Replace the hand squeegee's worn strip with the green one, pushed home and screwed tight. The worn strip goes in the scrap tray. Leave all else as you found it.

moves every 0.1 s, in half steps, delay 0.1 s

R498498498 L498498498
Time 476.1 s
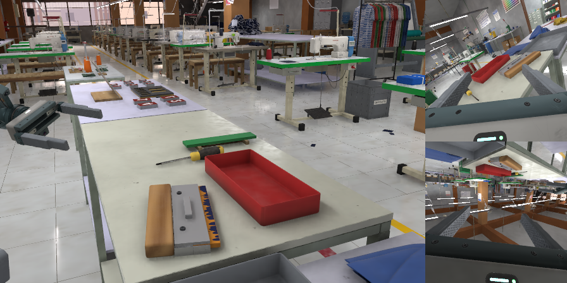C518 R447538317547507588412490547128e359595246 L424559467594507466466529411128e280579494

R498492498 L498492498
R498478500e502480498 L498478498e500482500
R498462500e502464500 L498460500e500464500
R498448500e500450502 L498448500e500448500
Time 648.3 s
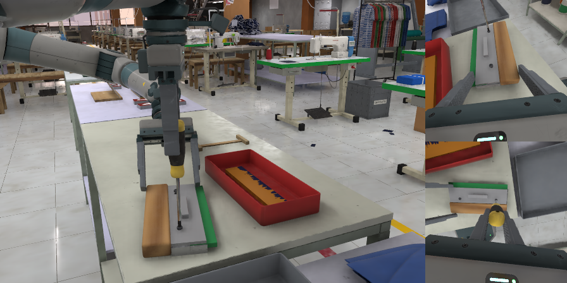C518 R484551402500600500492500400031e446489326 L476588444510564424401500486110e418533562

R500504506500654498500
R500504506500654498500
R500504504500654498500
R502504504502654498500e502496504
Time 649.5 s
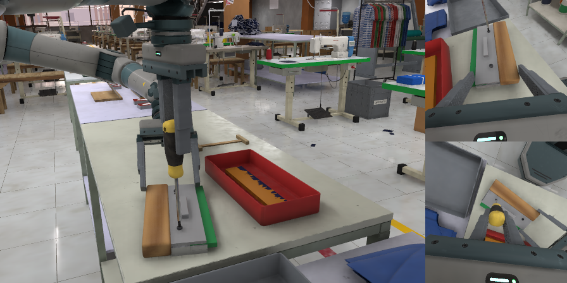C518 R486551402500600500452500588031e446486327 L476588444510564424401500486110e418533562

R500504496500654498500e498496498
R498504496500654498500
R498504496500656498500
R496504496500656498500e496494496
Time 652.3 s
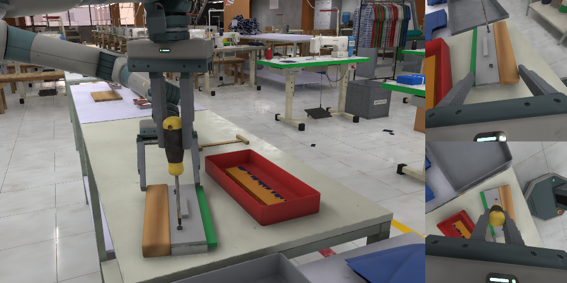C518 R485549402500600500401500513031e446486327 L476588444510564424401500486110e418532562

R494498500500350500500
R494498498500350500500e502504502
R494498498498352500500
R494496498498352498500
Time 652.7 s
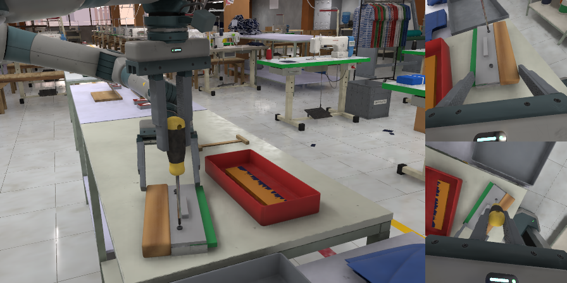C518 R484550402500600500424500434031e446488326 L476588444510564424401500486110e418533562

R496496496500350498500
R498498496500350500500e500508498
R498498496500350500500
R500500498498356500500
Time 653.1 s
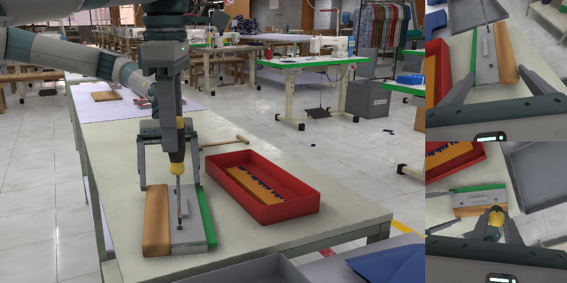C518 R484549401500600500498500400031e446489326 L476588444510564424401500486110e418533562

R498506498498394498500
R498514500498444500500
R496514502500516500500e502502502
R496508504500576500500e502496502
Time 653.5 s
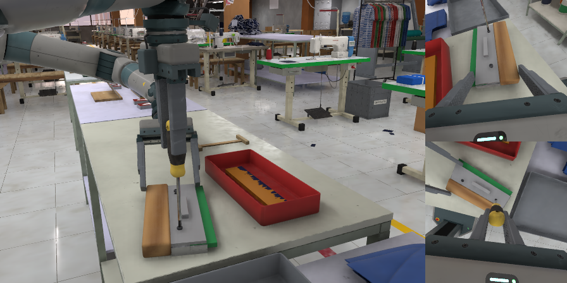C518 R484551401500600500550500413031e446490325 L476588444510564424401500486110e418533562

R496506504500620500500e502496502
R496504506500640500500
R498504506500650500500
R498504506500652500500e504494506
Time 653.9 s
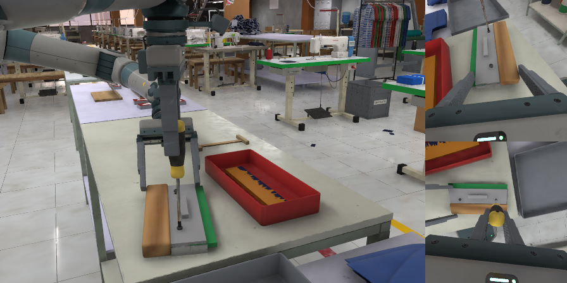C518 R484551402500600500490500401031e446489326 L476588444510564424401500486110e418533562

R500504506502654500500
R500504504502654498500
R502504504500654498500
R502504504500654498500e504494506
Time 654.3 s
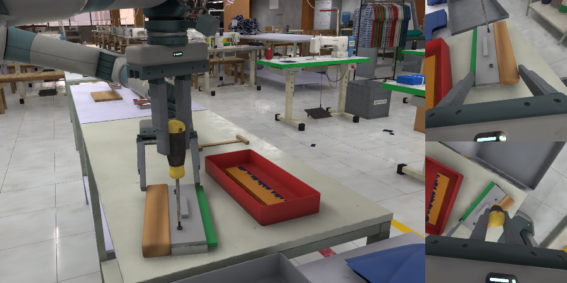C518 R484551402500600500418500442031e446488326 L476588444510564424401500486110e418533562

R502504504500654500500
R502504502500654498500
R502504500500654498500e502494504
R504504500500654498500
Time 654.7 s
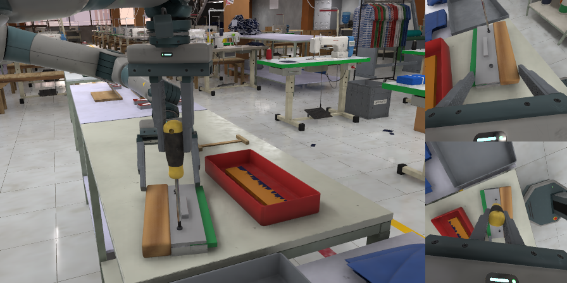C518 R485551403500600500403500523031e447488327 L476588444510564424401500486110e418533562

R504504498500654498500
R502504498500654498500e500492502
R502504496500654498500
R500504496500654498500
